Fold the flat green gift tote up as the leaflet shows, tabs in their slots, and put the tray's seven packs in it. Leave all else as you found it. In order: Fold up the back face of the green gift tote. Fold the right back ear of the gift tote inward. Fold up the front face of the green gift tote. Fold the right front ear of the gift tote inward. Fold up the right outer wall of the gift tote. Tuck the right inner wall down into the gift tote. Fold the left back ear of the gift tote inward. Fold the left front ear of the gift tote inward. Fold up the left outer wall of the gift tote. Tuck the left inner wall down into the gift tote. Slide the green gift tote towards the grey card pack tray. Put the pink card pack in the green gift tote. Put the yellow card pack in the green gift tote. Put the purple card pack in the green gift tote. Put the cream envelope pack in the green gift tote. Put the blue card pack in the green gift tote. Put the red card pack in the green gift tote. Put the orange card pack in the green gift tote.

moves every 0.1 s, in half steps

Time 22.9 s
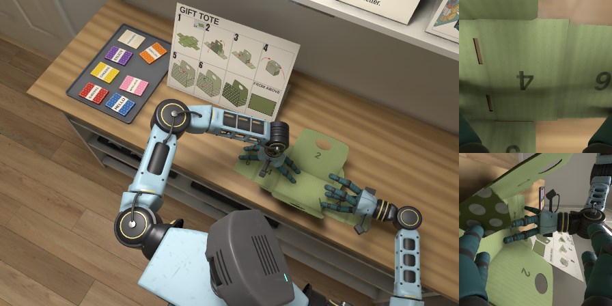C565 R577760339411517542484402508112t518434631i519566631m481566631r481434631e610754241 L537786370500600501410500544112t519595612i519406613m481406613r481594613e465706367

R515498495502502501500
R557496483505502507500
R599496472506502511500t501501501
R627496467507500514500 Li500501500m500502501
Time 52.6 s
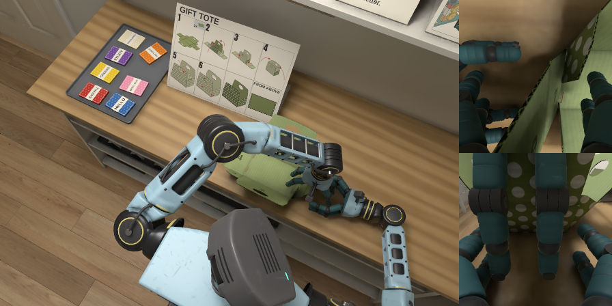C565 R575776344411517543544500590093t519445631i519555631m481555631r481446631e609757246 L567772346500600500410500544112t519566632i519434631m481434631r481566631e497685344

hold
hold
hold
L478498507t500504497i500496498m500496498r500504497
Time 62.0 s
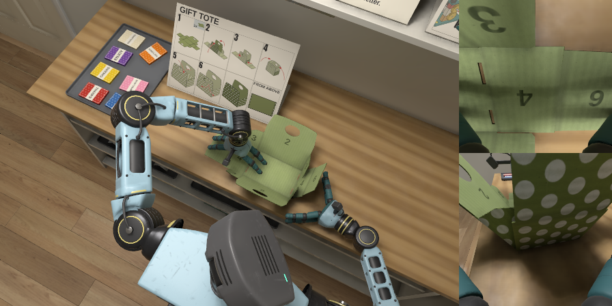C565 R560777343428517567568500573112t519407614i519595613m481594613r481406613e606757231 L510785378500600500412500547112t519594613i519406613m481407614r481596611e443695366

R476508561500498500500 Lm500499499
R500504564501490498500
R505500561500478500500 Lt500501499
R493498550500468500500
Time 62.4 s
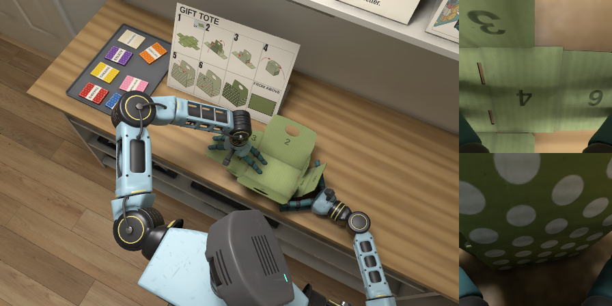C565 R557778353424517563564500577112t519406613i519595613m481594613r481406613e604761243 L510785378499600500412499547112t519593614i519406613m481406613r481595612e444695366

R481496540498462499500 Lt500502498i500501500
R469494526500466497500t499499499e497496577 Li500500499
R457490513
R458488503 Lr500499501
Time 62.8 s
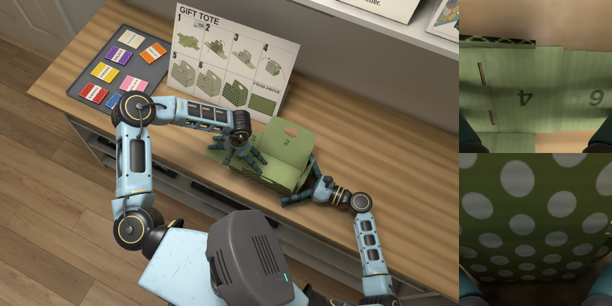C565 R554777358413517547547500588112t518406613i519596612m481594613r481406613e603762256 L510785378500600500412500547112t519594613i519406613m481406613r481595612e443695366

R467492498t500499499 Lt500502498
Li500499499
Rt500498499i500498502 Lr500498501
Rt500503503i500493506m500495504r500505504
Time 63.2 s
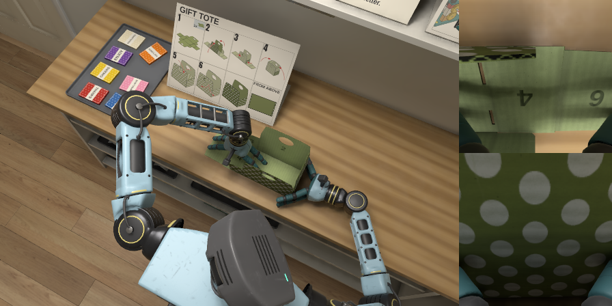C565 R550776357413517546547500588112t518405612i519596611m481594613r481406613e603762256 L510786378500600500412500547112t519594613i519406613m481406613r481595612e443695366

Rt500505505i500492507m500494505r500506505
R494500500t500506506i500494505
R497500500i500498501 L496512499502500504500
Rr500502501
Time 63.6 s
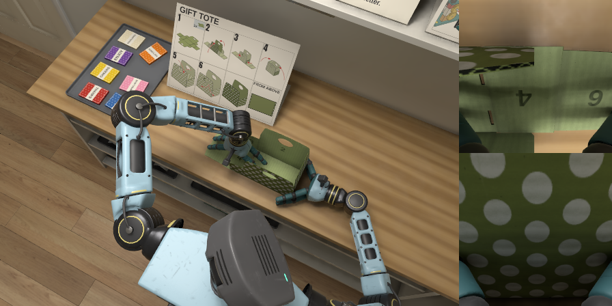C565 R550776357413517546547500589112t518408615i519591616m481589618r481411618e603762256 L510786378499600501412499547112t519594613i519405612m481405612r481593614e443695366

Rt500503502m500498501
Rr500501501 Lr500501499
Rt500504503i500500501m500498502r500502502 Lt499502498
R500500500t500504502i500499501m500498502r500503502
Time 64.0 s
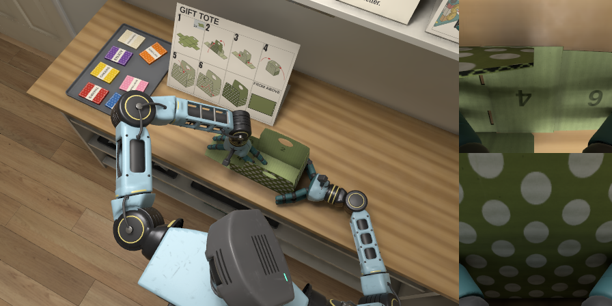C565 R550776357413517546547500588112t518411618i519591616m481587619r481413619e603762256 L510786378499600501411499547112t518594613i519405612m481405612r481594613e443695366

Ri500498502m500497502 Li500501501r500501499
R498500499i500497502 Lr500501499
Rt500502502i500493505m500497502r500503502
R498500499t500503502i500492505m500496502r500504502 Li500502502m500501501r500501499
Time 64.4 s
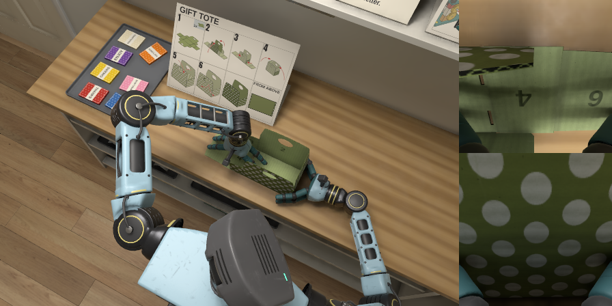C565 R550776357413517546547500588112t518414619i519587619m481584621r481416621e603762256 L510786378500600501412499547112t518595612i519404612m481405612r481594613e443695366

Lt500501499
Ri500496502 Lt501501499
R500500500t500503501i500497501m500497501r500503501 Li500503502m500502502
R501500498t500504502i500498501m500497501r500503501
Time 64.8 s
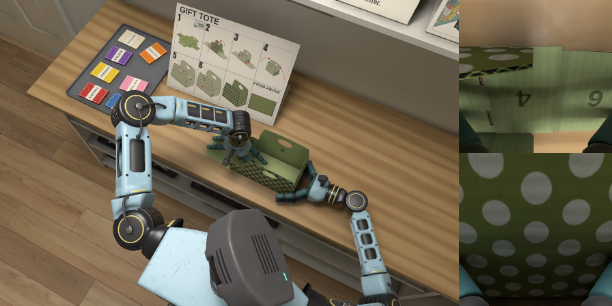C565 R550776357413518546547500588112t518418621i519582621m481580623r481420623e603762256 L510786378500600501412499547112t519595612i519405612m481404612r481595613e443695366

Rt500507504i500494503m500494503r500506503 Lm500503502
R501500498t500507503i500494503m500494503r500506503 Li500503502m500503502
Rt500506503i500492504m500493503r500507503 L496512499
R501500498t500505503i500493504m500494503r500506503 Lt500499500
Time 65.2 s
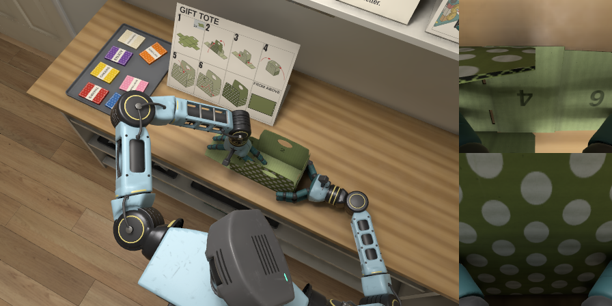C565 R551776357413518546547500588112t518425625i519577624m481574626r481427626e603762255 L510786378500600500412500547112t519596612i519406613m481407614r481595612e443695366

Rm500495502 Li500501501
Rt500503502i500495503m500495503r500504502
Rt500504502i500494503m500493503r500506503 Lt500501499
Rm500492503r500507503 Lt500502498i500502501m500501500
Rt500504502i500493503m500491503r500508503 Lm500501500
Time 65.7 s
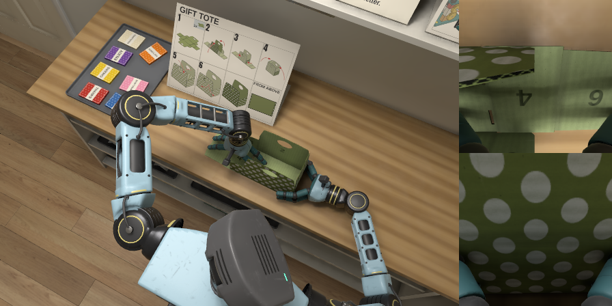C565 R551776357413518546547500588112t518427626i519574625m481570628r481431628e603762255 L510785378500600501412499547112t519594613i519406613m481406613r481595612e443695366

Rt500505502i500492503m500490503r500509503 Lr500499500
Ri500492504m500490504r500510504 Lt500502498m500500499
Rt500505502i500492504m500489504r500511504 Lm500499499
Rt500505502i500491504m500487504r500512504 Li500501500r500501499
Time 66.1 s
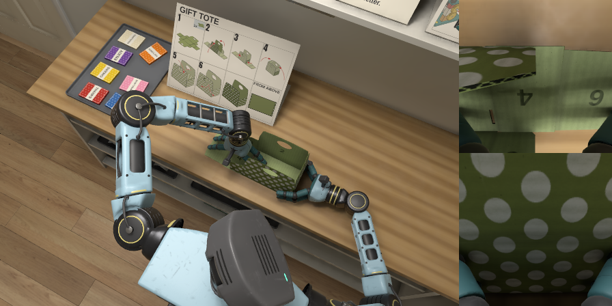C565 R551776357413518546547500588112t518429627i519572626m481568628r481433629e603762255 L510785378500600501412500547112t519594613i519407614m481407614r481593614e443695366

Rt500506502i500490504m500485505r500514504 Li500500499
Ri500489504m500484505r500516504 Lm500499499r500502498
Rt500506502i500489504m500483505r500518504 L496506499t500495504i500506505m500506504r500495504
Rt500506503i500488505m500480506r500519505 L494462500500500503500i500506504
Rt500507503i500488505m500478506r500520505 L497410500500500500500t500488508i500513508m500512508r500488508
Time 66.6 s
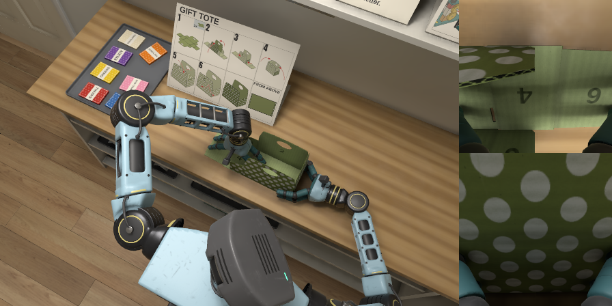C565 R551776357413518546547500588112t518431628i519570627m481566629r481436629e603762255 L510783378500600500412500547112t519590616i519410616m481411617r481590616e443695366

Ri500487505m500477506r500521505 L505366491t500487508i500513508m500513508r500487508
Rt500509503i500486505m500475506r500523506 L516350479t500487508i500513508m500513508r500488508
Rt500509503i500485505m500474505r500525505 L532356467t500489507i500512508m500512507r500489507
Rt500510503i500484505m500472505r500528505 L551368460t500488508i500512508m500512508r500490507
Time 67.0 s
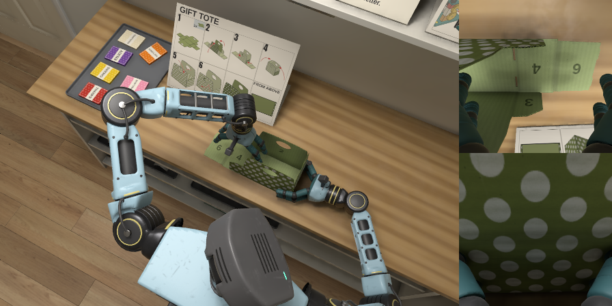C565 R551776357413518546547500588112t518433628i519569627m481565629r481436629e603762255 L513759375500600501411500547112t519575626i519425626m481425626r481577625e439686362

Ri500483505m500470505r500530505 L577390448t500497501i500504502m500505502r500493503e566448486
Rt500510503i500482505m500469505r500532505 L601412439t500488505i500518506m500519507r500479508e593454485
Rt500510503i500481505m500467505r500534505 L617434433t500495503i500505503m500505503r500493504e611464483
Rt500511504i500481505m500465505r500536505 L624452431t500498502i500502502m500502502r500498502e618476478
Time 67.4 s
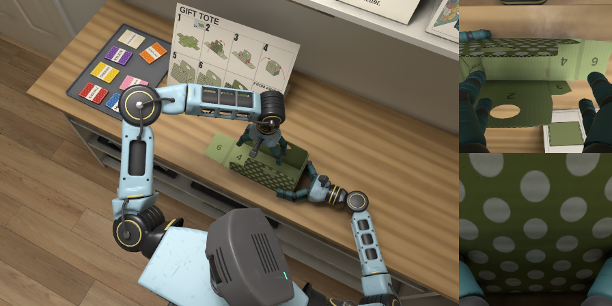C565 R551776357413518546547500588112t518435628i519566628m481564629r481436629e603762255 L530744366499600501412499547112t519566631i519436631m481437631r481563632e452678360

Rt500512504i500480506m500464505r500538505 L616478434498500499500t500500501i500498500m500497500r500503500
Rt500512504i500479506m500462505r500539505 L600506444i500499500
Rt500513504i500478505m500460504r500541504 L564546463
Ri500479505 L529578483
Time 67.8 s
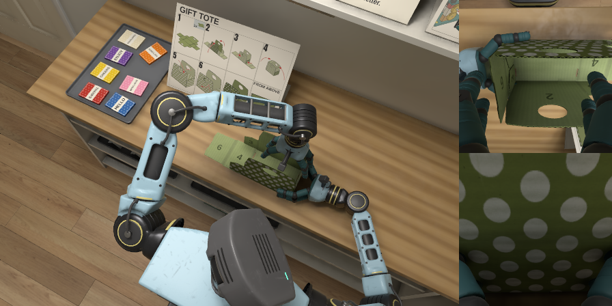C565 R551776357413518546547500588112t518435628i519565628m481564629r481437629e603762255 L546746357499600500411499546112t519566631i519434631m481434631r481566631e470678356

Rt500512503m500461504 L498594499
Rt500510504i500481506m500463505r500539505 L481590507
Rt500508503i500483505m500465505r500537505 L466564515
Rt500506503i500485505m500468505r500533505 L459540520
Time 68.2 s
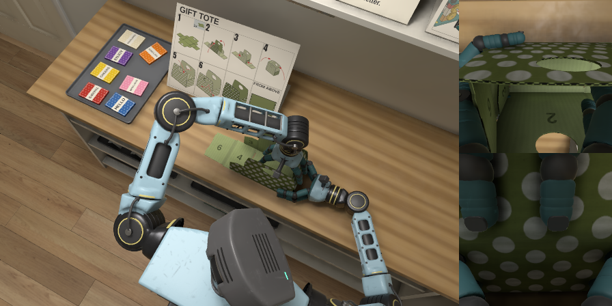C565 R551776357413518546547500588112t518434628i519566628m481563629r481437629e603762255 L543760359500600500411500547112t519566631i519433631m481433631r481566631e470683359

Ri500485505 L466528515
Rt500508503i500483505m500465505r500536505 L478528510
Rt500510504i500481506m500462505r500539505 L489524504i500505502m500505502
Rt500511503i500480505m500460504r500541504 Li500506503
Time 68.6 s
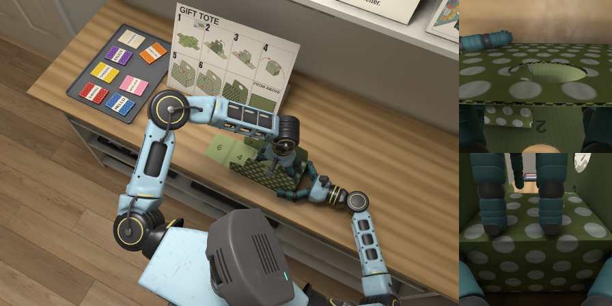C565 R551776357413517546547500588112t518434628i519566628m481563629r481437629e603762255 L540763360501600499411502547112t519566631i519430629m481430629r481566631e466684361

Ri500479505m500459504r500542504 Li500507503m500507503
R497500500500500500500 Li500507503m500507503
Ri500481505m500460504r500540504 Li500508503m500507503
Rt500508503i500484505m500464505r500536505 Lm500508503
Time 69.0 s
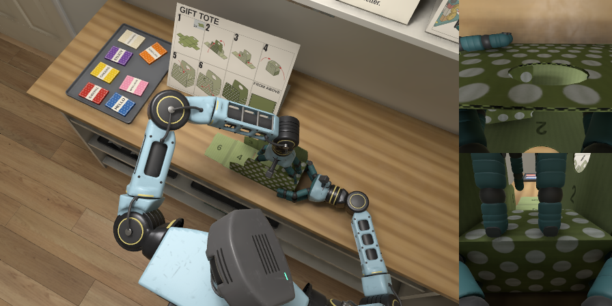C565 R551776357413517546547500588112t518435628i519564628m481563629r481437629e603762255 L540764360502600499411502546112t519566631i519431630m481432630r481566631e466685361

Rt500506503i500487505m500468506r500532506 Li500508503
Rt500505503i500488505m500470506r500530506 Li500508503m500508503
Rt500505503i500488505m500472506r500529506 Li500509503m500508503
Rt500509503i500484505m500465505r500536505 Lm500508503
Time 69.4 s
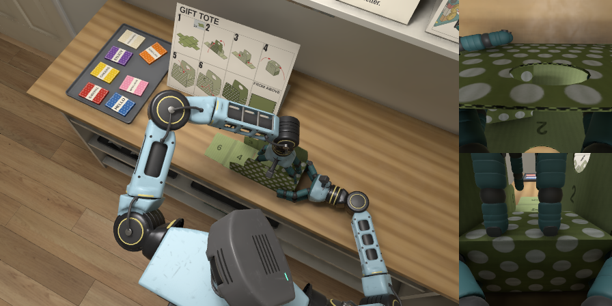C565 R551776357413517546547500588112t518432628i519567628m481564629r481436629e603762255 L540764360502600499411502546112t519566631i519433631m481433631r481566631e466685361

Rt500512504i500480506m500460505r500541505 L492506503i500509503m500509503
Rt500508503i500484505m500466505r500534505 L474510512
Rt500505502i500488504m500472505r500528505 L459518520
Rt500503502i500490504m500477505r500524505 L460538518
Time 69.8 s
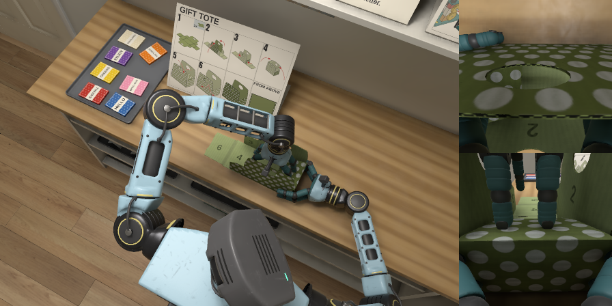C565 R551776357413517546547500588112t518433628i519567628m481564629r481436629e603762255 L536765362502600499411502546112t519566631i519437632m481437632r481566631e464685362

Rt500502501i500492503m500480505r500520505 L478552510
Rt500502502i500494503m500482505r500518505 L492546503m500502501
Rt500502502i500494503m500484505r500517505 L498526499i500501500m500497499
Ri500495503m500485505r500516505 Li500498499m500494498
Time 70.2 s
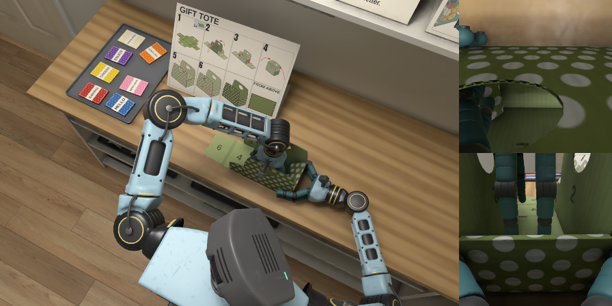C565 R551776357413517546547500588112t518429627i519569627m481565629r481435629e603762255 L535772363500600500411500546109t519566631i519441633m481440633r481566631e464688363

Rt500503502i500495503m500486505r500515505 Li500494498m500493498
Rr500514505 Li500494498m500493498
Lm500493498
Ri500494502m500485504r500514504 Lm500494498
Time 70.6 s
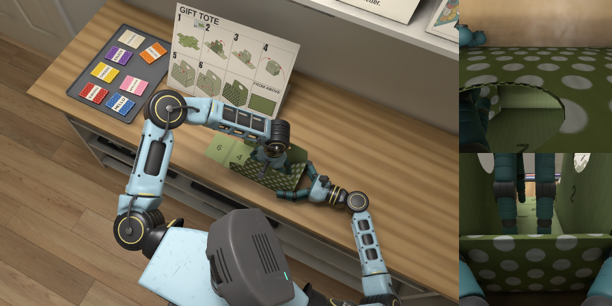C565 R551776357413517546547500588112t518428627i519571627m481566629r481433629e603762255 L535772363500600500411500546112t519566631i519435631m481435632r481566631e464688363

Rm500486504 Lm500495498
Rt500504501 Li500499500
Rt500503501i500495502m500488504r500512504 L503500497m500497498
Rt500502501i500497502m500490504r500509503 L516500490
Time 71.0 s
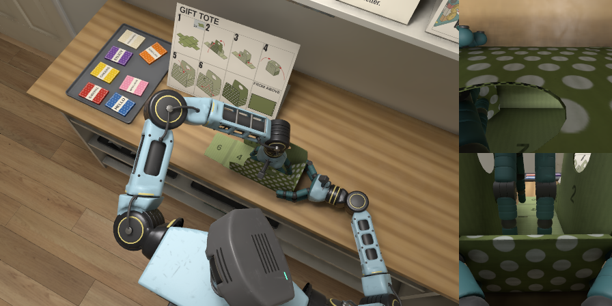C565 R551776357413518546547500588112t518429627i519570627m481566629r481434629e603762255 L535772363500600500411500546112t519566631i519434631m481433631r481566631e464688363

Rt500501501m500491503r500508503 L529500483
Rt500501501i500498502m500492503r500507503 L533496481
Rt500501501m500493503r500506503 L529490483
Ri500497501m500494502r500506502 L523484486
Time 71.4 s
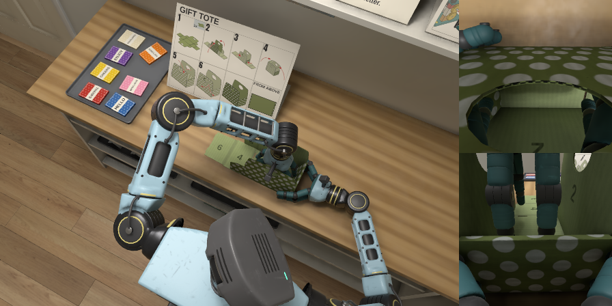C565 R552776357413518546547500588112t518427626i519573626m481568629r481432629e603762255 L540771360499600500411499546110t519566631i519440633m481440633r481566631e468688362

Rm500494502 L520482486i500495498
Rt500502501i500497501m500494502r500506502 Li500491497m500489496
L509492492i500489496m500486495
Li500487495m500484494
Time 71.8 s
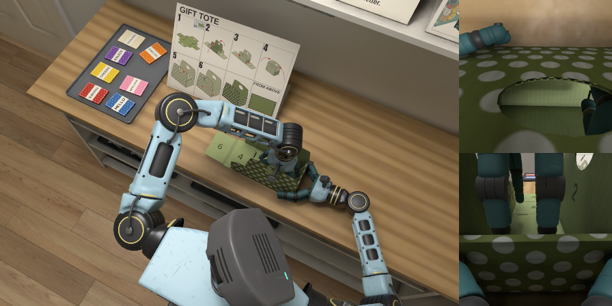C565 R552776357413517546547500588112t518427626i519572626m481568628r481433628e603762255 L542770359499600500411499546110t519566631i519439633m481439633r481566631e471687361

Rm500495502r500504502 L503498497i500487495m500484493
L500504497i500488495m500485493
L500512497i500487495m500484493
R492498501 L500518497i500487494m500484493
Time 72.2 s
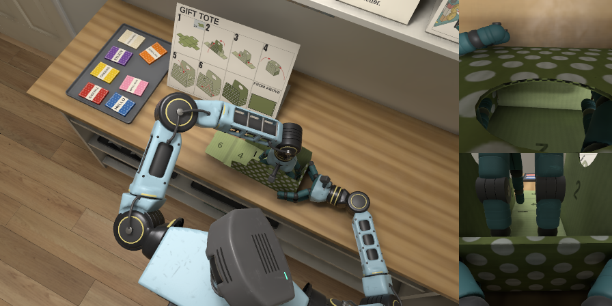C565 R552776357413517546547500588112t518426626i519573625m481568628r481432628e603762255 L542770359500600500411500546112t519566631i519436632m481436632r481566631e470688361

L500520497i500487494
L501518498m500485493
L503510497i500488494
hold
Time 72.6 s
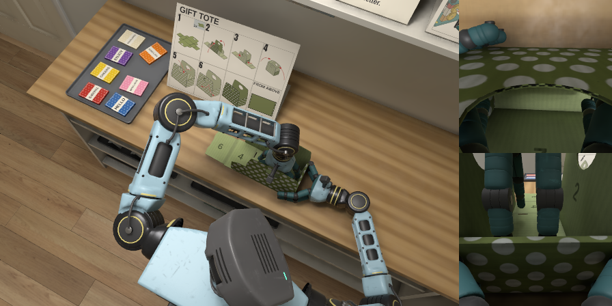C565 R552776357413517546547500588112t518426626i519573625m481568628r481432628e603762255 L541772360501600499411501546112t519566631i519435631m481435631r481566631e470689362

Lm500486493
hold
Ri500497502 Lt500501499i500488494m500485492r500501499
Rt500501500i500499501m500497501r500502501 L492502501t500505497i500483491m500480489r500505497
Rt500499500i500500499m500501500r500499500 L471498512i500482490m500480488
